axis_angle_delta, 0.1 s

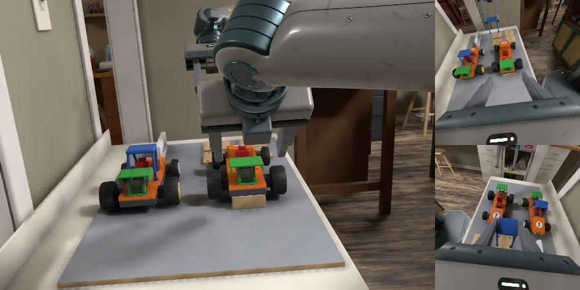R 631 -355 162, 14 76 -63, 98 -18 0, 55. L 654 18 151, -15 -75 -64, -98 19 0, 82. Camera 813 598 343, -18 -94 -29, -98 21 -7

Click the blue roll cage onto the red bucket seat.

right position: -0.4 5.1 3.3; rotation: 0.46 0.85 0.26 0.1; gripper: 4.5
left position: 0.0 0.0 0.0
